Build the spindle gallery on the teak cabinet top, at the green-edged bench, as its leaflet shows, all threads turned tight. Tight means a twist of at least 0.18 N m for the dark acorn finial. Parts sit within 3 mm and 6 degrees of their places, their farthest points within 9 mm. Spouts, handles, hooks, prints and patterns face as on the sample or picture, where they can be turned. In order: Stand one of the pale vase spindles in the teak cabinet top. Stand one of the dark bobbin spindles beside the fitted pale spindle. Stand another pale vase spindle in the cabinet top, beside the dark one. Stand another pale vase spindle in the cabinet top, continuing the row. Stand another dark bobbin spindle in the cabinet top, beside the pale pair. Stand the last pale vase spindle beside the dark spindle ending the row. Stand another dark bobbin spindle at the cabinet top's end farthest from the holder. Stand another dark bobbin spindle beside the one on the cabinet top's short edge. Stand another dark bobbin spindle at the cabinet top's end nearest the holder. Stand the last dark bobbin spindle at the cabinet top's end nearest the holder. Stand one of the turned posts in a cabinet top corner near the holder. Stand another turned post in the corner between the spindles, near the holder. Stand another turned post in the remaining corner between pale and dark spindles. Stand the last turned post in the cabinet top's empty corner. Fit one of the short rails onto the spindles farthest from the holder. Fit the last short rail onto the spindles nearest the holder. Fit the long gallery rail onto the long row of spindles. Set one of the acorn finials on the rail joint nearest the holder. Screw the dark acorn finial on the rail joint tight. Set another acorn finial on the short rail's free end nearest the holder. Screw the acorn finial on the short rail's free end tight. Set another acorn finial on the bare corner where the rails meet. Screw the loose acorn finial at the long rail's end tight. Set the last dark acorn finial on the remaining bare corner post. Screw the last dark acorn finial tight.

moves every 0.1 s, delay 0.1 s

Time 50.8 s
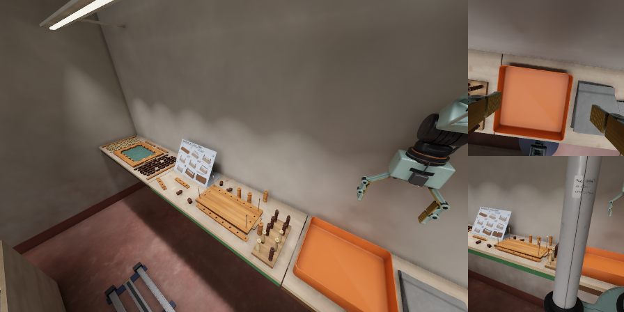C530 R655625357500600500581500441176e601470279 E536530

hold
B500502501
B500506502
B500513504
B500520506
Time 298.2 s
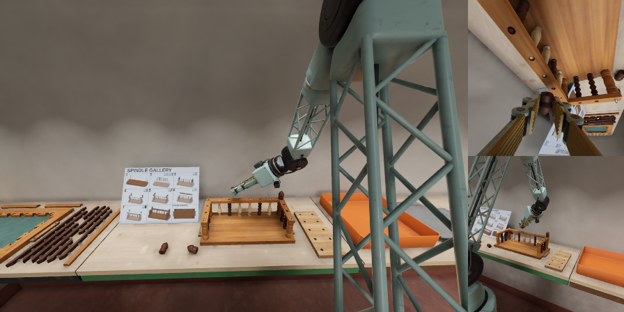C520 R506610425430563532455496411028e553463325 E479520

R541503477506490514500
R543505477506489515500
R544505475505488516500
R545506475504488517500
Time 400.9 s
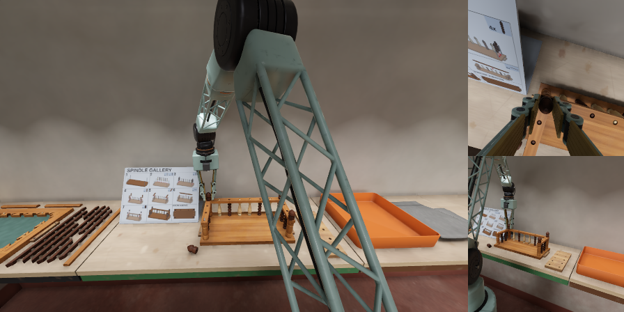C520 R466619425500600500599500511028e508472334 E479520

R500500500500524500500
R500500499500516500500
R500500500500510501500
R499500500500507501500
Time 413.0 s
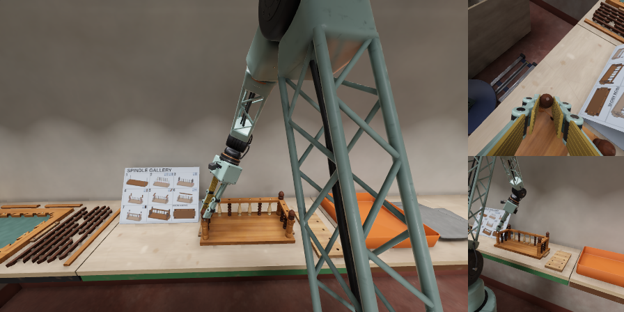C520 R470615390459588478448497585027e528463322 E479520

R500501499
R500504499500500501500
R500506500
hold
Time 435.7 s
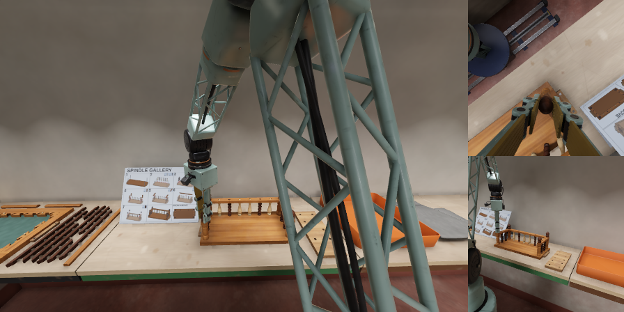C520 R467619387500600500428500569027e514459308 E479520

R501500500500542500500
R501500500499541500500
R501500499500541500500
R501500499500542500500
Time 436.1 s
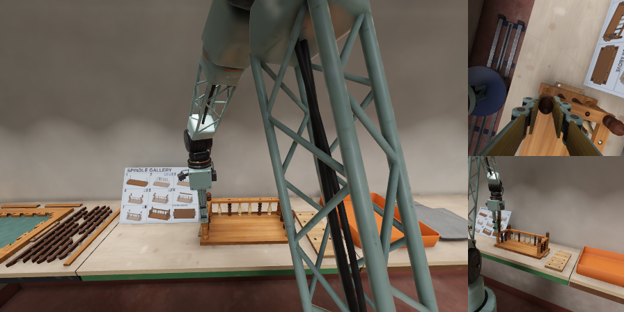C520 R467619387500600500488500599027e514459309 E479520

R501500499499542500500
R501500499499541500500
R501500499500541500500
R501500499500541500500
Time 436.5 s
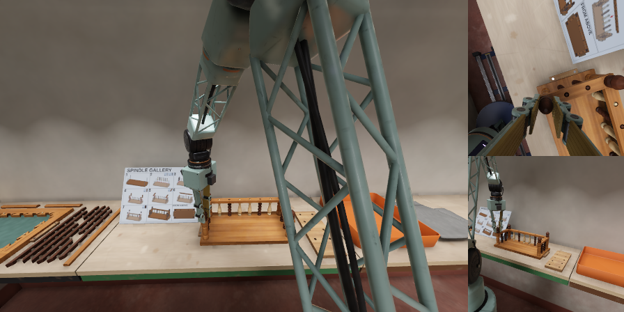C520 R467619387500600500548500588027e514459309 E479520

R501500499499541500500
R501500499499542500500
R501500499500542500500
R501500499500541501500
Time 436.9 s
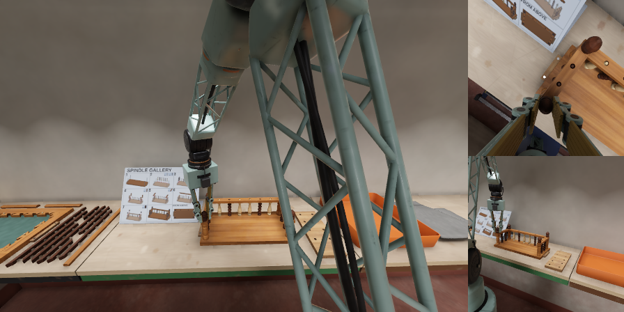C520 R468619387500600500590500544027e514459309 E479520

R500500499500541501500
R500500499499541500500
R500499499499541500500
R500499499500542500500
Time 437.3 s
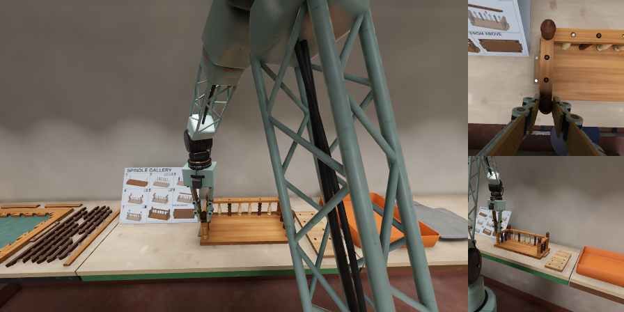C520 R468619388500600500599500485027e514459309 E479520

R500499499500541500500
R500499499500541500500
R500499499500541500500
R500499499500542500500
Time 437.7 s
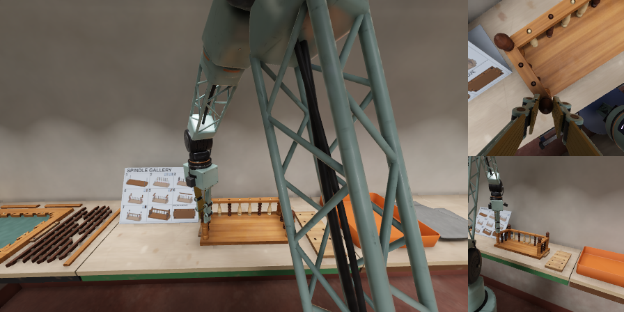C520 R468619387500600500572500431027e514459309 E479520

R500499499500542501500
R500499499500541501500
R500499499500541500500
R500499499500541500500
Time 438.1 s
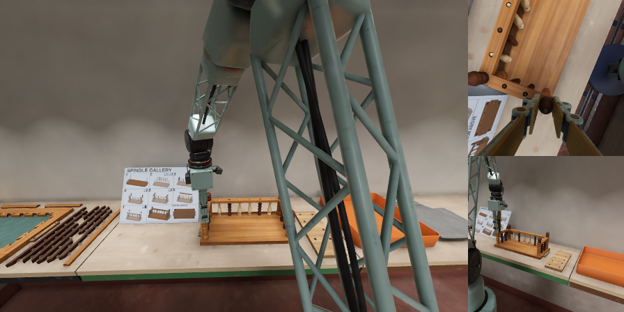C520 R468619387500600500519500402027e514459309 E479520

R499499499499541500500
R499499499499541500500
R500499500500542500500
R500499500500539501512
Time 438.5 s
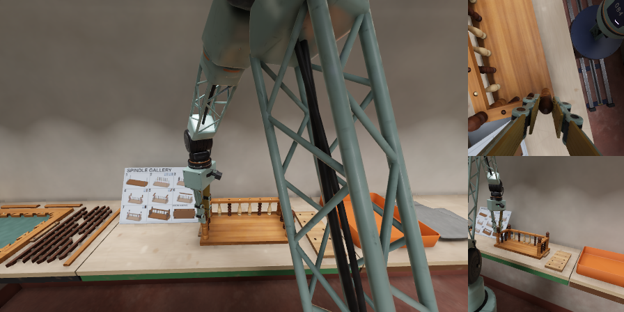C520 R468619387500600500459500409027e514459309 E479520

R500499500500526501500
R500499500500512500500
hold
hold
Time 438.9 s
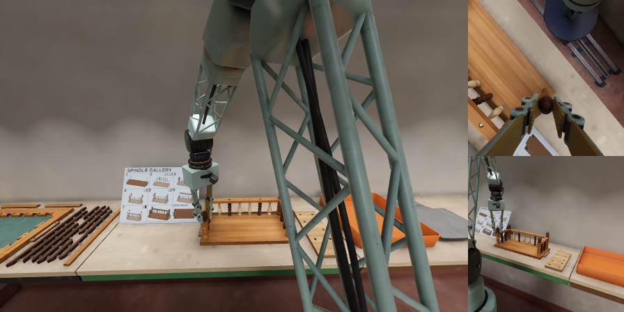C520 R468619387500600500426500432037e514459308 E479520

hold
hold
hold
R500500500500483500500
R500500500500466500500
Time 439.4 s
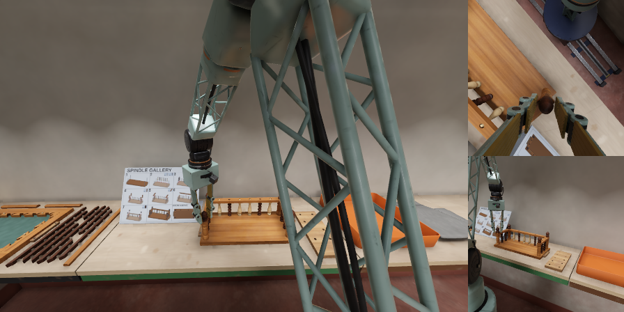C520 R468619387500600500428500431039e514459308 E479520

R500500500500459500500
R500500500500459500500
R500500500500459500500
R500500500500458500500
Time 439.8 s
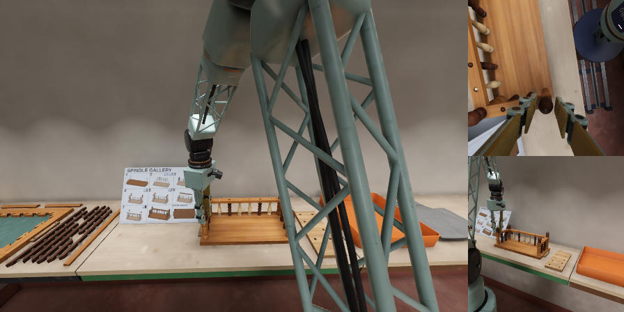C520 R468619387500600500479500402039e514459309 E479520

R500500500500459500500
R500500500500459500500
R500500500500459500500
R500500500500459500500
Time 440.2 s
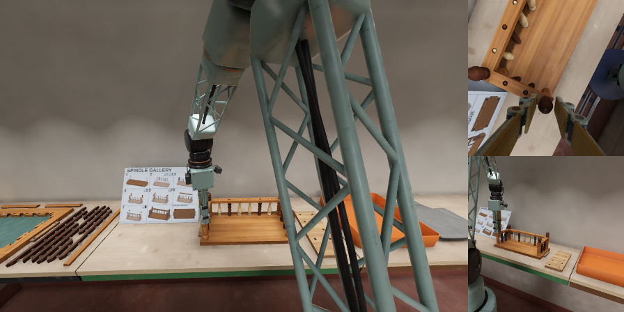C520 R468619387500600500540500408039e514459309 E479520

R500500500500458500500
R500500500500458500500
R499500500500459500500
R500500500500459500500
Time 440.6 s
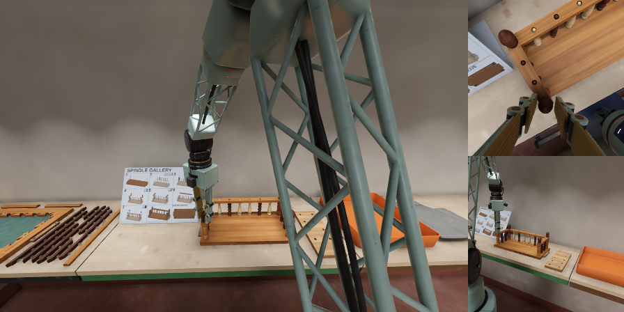C520 R468619387500600500586500448039e514459309 E479520

R500500500500459500500
R500500500500459500500
R500500500500459500500
R500500500500459500500
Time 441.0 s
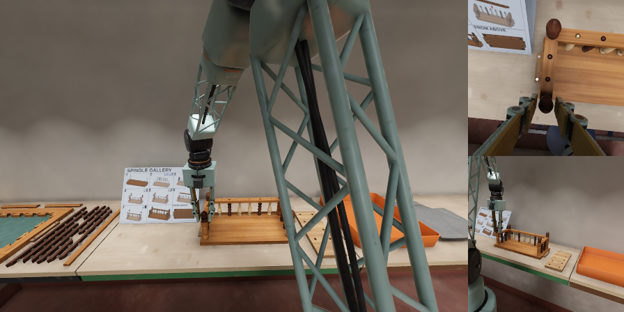C520 R468619387500600500600500506039e514459309 E479520

R500500500500459500500
R500500500500458500500
R500500500500459500500
R500500500500459500500
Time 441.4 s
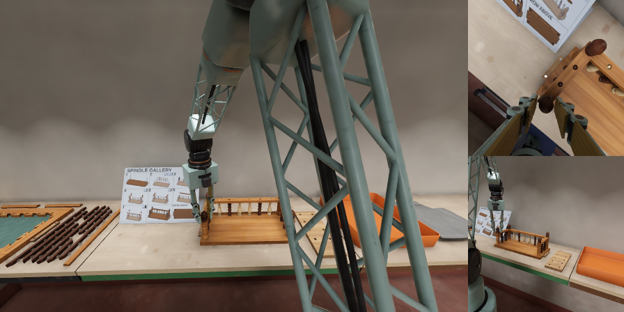C520 R468619387500600500578500563039e514459309 E479520

R500500500500459500500
R500500500500459500500
R500500500500458501500
R500500500500458501500
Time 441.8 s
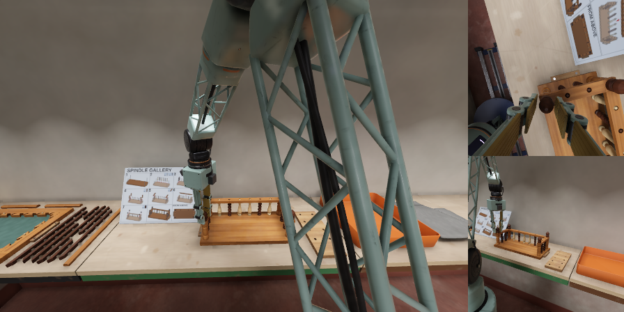C520 R468619387500600500528500596039e514459309 E479520

R500500500501459500500
R500500500501459500500
R500500500500459500500
R501500500500459500500
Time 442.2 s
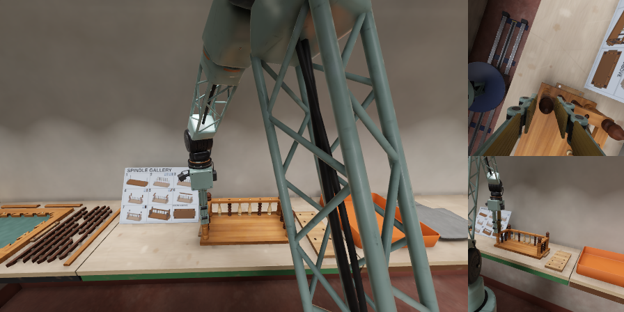C520 R468619387500600500467500594039e514459308 E479520

R500500500500459500500
R500500500500459500500
R500500500500459500500
R500500500500458500500
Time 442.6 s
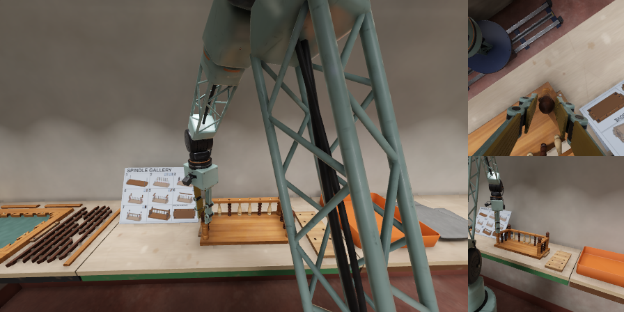C520 R468619387500600500419500558039e514459309 E479520

R500500500500458500500
R500500500500459500500
R500500500500459500500
R500500500501461500460
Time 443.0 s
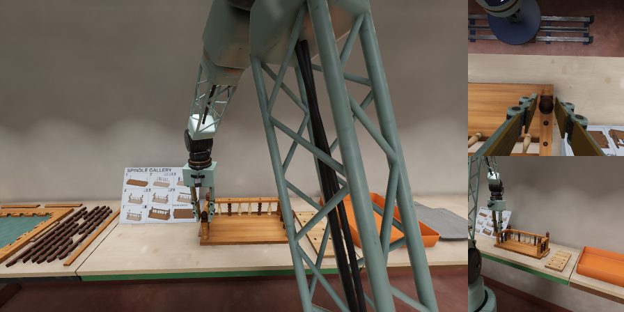C520 R468619387500600500400500501039e514459309 E479520

R499500501500474500500
R500499500500488500500
hold
hold
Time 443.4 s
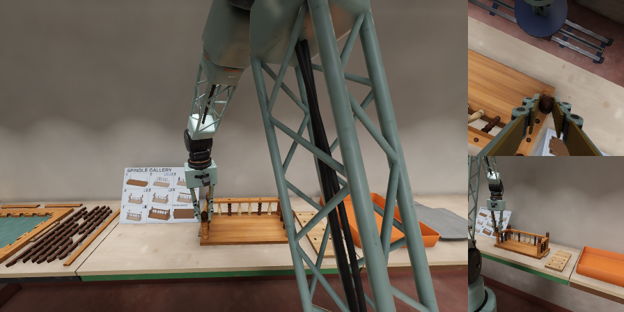C520 R468619387500600500405500468027e514459309 E479520

hold
hold
R500501500500517500500
R500501500500534500500
R500501500500541500500
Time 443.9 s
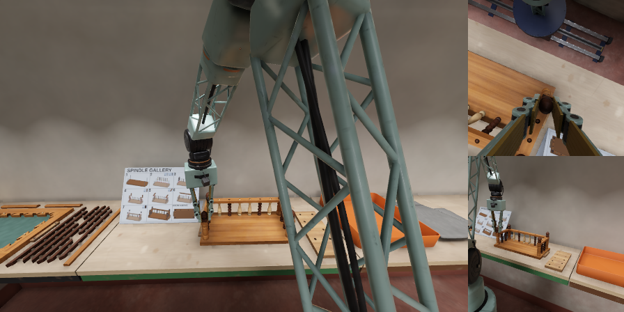C520 R468619387500600500403500477027e514459309 E479520

R500501500500542500500
R500500500500542500500
R500500500500542500500
R501500500500542500500
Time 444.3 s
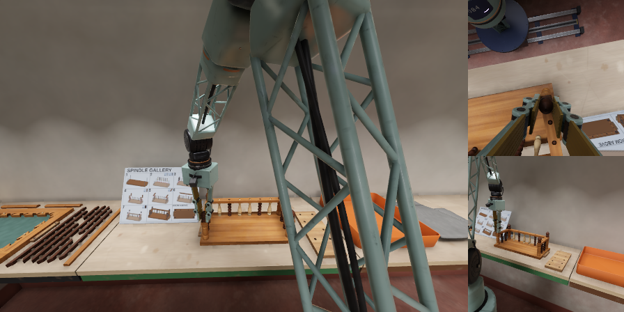C520 R468619387500600500407500537027e514459308 E479520

R501500500500542500500
R501500500500542500500
R501500500500541500500
R501500500500541500500
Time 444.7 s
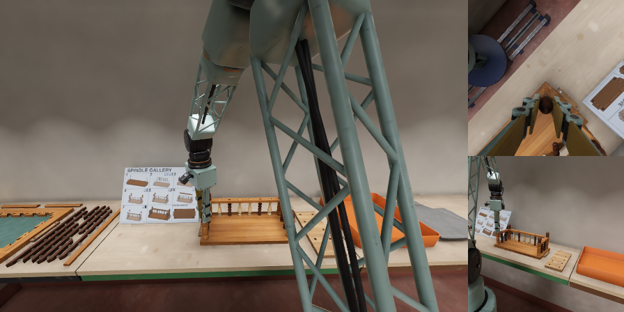C520 R467619387500600500446500584027e514459308 E479520

R501500500500541500500
R501500500500541500500
R501500499500541500500
R501500499500542500500
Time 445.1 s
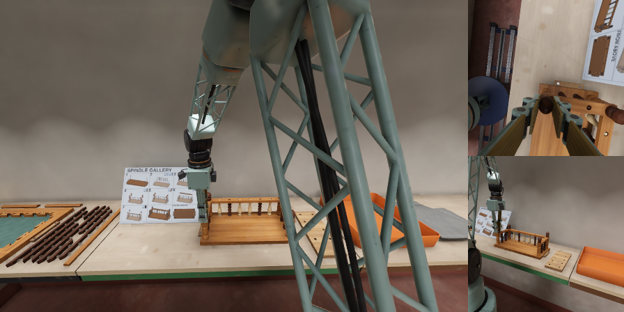C520 R467619387500600500504500600027e514459309 E479520

R501500499500542500500
R501500499500541500500
R501500499500541500500
R501500499500541500500
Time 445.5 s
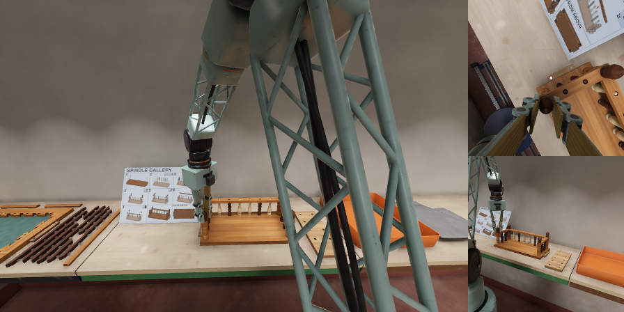C520 R467619387500600500561500579027e514459309 E479520

R501500499500542500500
R501500499500541500500
R501500499500541500500
R501500498500541500500
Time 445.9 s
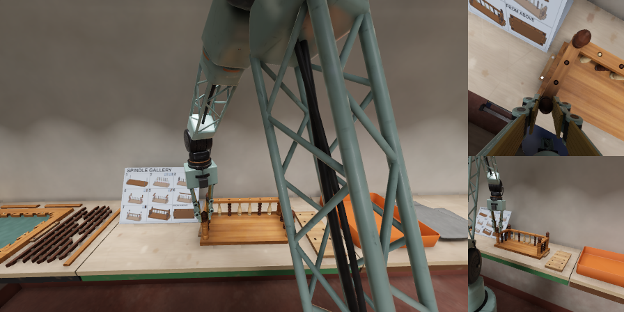C520 R467619388500600500595500530027e514459309 E479520

R500500498500542500500
R500500498500542500500
R500500498499541500500
R500500499499541500500
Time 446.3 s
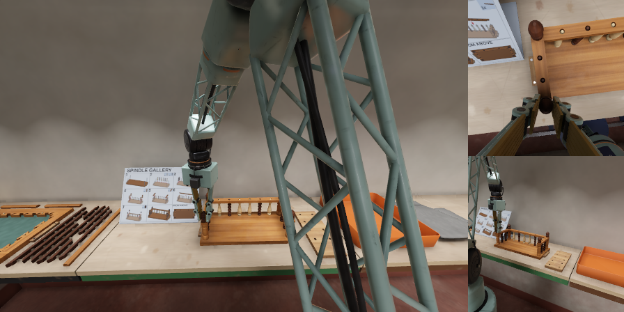C520 R468619388500600500595500469027e514459309 E479520

R500500499500541500500
R500500499500541500500
R500500499500541500500
R499500499500542500500
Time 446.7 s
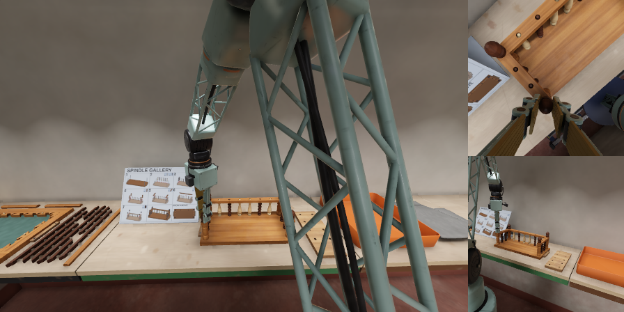C520 R468619388500600500561500421027e514459309 E479520

R499500499500542500500
R499500499500541501500
R499500499500541501500
R499500499500541500500
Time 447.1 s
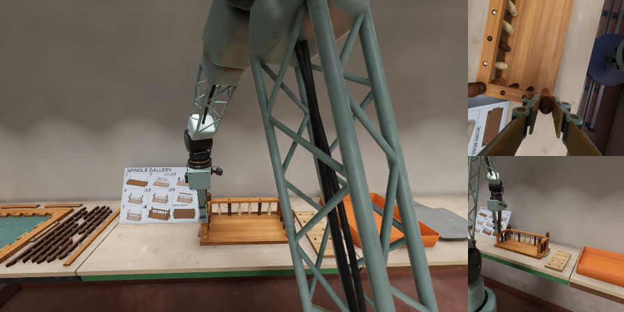C520 R468619387500600500503500400027e514459309 E479520

R499500500500542500500
R499500500500541500500
R499500500500539500513
R499500500500526500500
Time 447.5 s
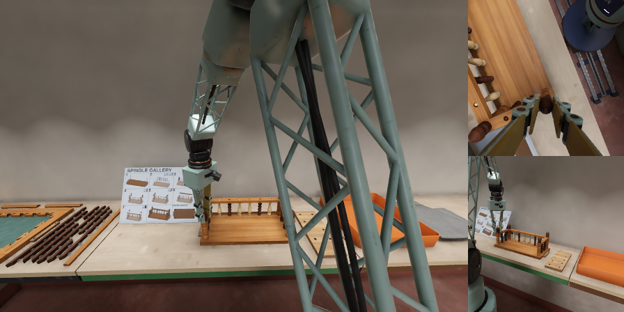C520 R468619387500600500445500416027e514459309 E479520

R499500500500512500500
hold
hold
R501500500500500500500
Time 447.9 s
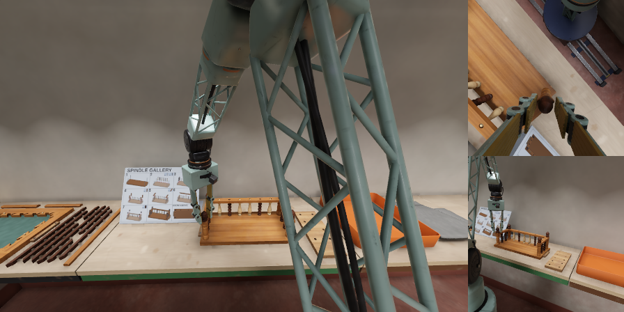C520 R467619387500600500426500433040e514459309 E479520

hold
hold
hold
R500500500500483500500
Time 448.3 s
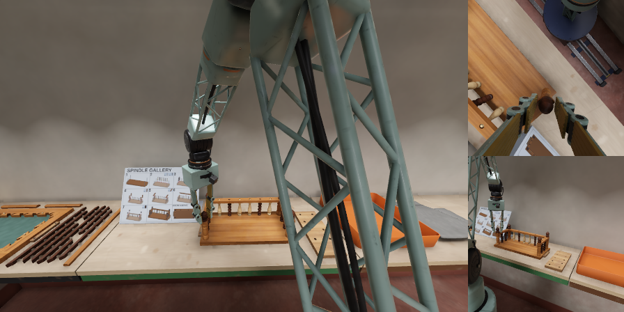C520 R468619387500600500426500433040e514459309 E479520

R500500500500466500500
R500500500500458500500
R500500500500458500500
R500500500500459500500
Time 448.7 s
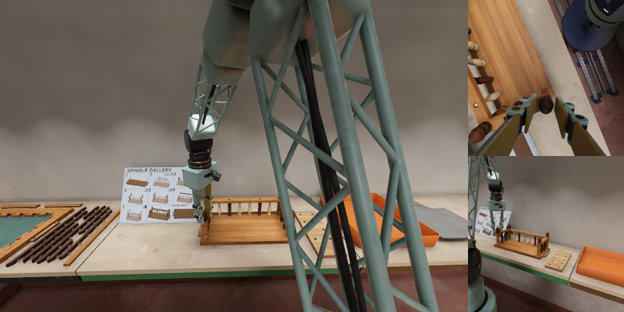C520 R468619387500600500451500413040e514459309 E479520

R500500500500459500500
R500500500500459500500
R500500500500459500500
R500500500500459500500
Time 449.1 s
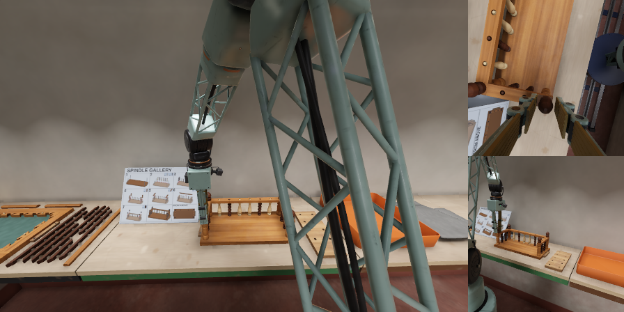C520 R468619387500600500518500402040e514459309 E479520

R500500500500458500500
R500500500500458500500
R500500500500459500500
R500500500500459500500
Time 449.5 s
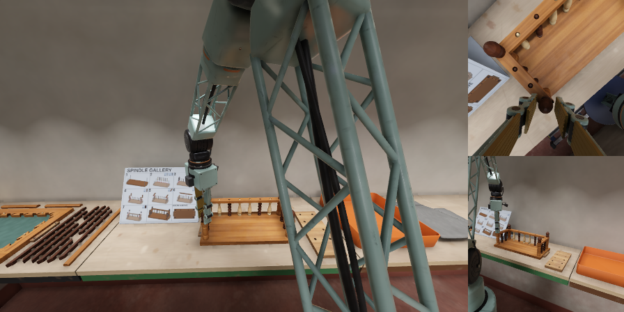C520 R468619387500600500571500430040e514459309 E479520

R500500500500459500500
R500500500500459500500
R500500500500459500500
R500500500500459500500
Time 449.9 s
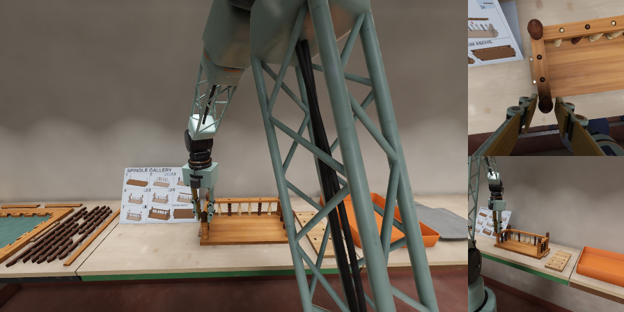C520 R468619387500600500599500483040e514459309 E479520

R500500500500459500500
R500500500500458500500
R500500500500459500500
R500500500501459500500
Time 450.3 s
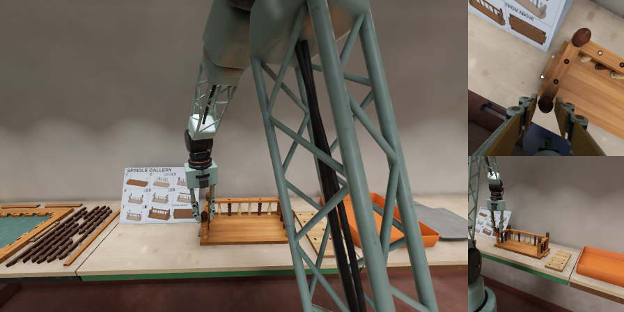C520 R468619387500600500590501544040e514459309 E479520

R500500500501459500500
R500499500500459500500
R500500500500459500500
R500500500500459500500
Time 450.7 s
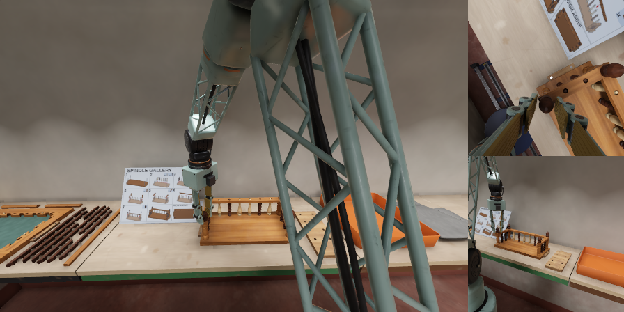C520 R468619387500600500549500587040e514459308 E479520

R500500500500459500500
R500500500500459500500
R500500500500459500500
R500500500500458500500
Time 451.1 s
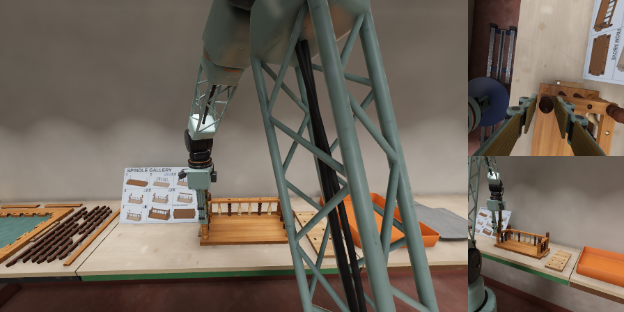C520 R468619387500600500490500599040e514459309 E479520

R500500500500458500500
R500500500501459500500
R500500500501459500500
R500500500500459500500
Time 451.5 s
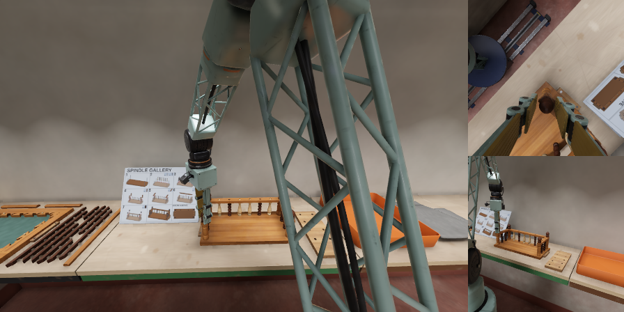C520 R468619387500600500434500575040e514459308 E479520

R500500500500459500500
R500500500500459500500
R500500500500459500500
R500500500500459500500
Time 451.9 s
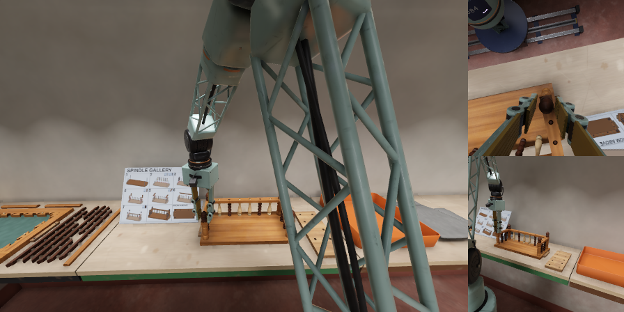C520 R468619387500600500403500524040e514459308 E479520

R500500500500461500460
R500500500500474500500
R500500500500488500500
R500500500500496500500
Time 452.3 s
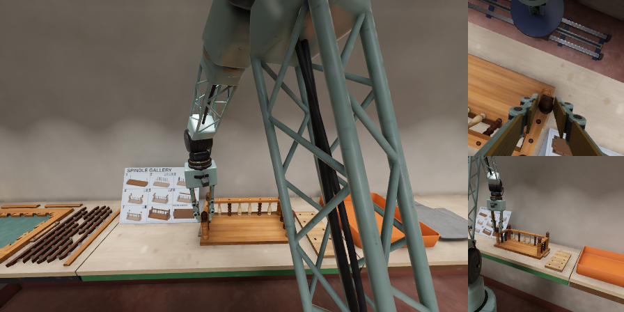C520 R468619387500600500403500474035e514459309 E479520

hold
hold
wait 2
R500500500500517500500
R500500500500534500500
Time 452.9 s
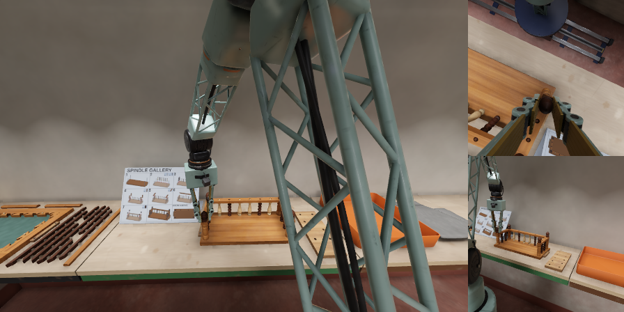C520 R468619387500600500405500468027e514459309 E479520

R500500500500542500500
R500500500500542500500
R500500500500541500500
R500500500500541500500
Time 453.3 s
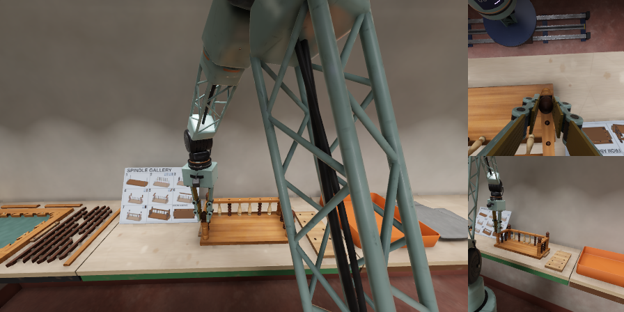C520 R468619387500600500403500523027e514459309 E479520

R500500500500541500500
R501500500500541500500
R501500500500541500500
R501499500500542500500
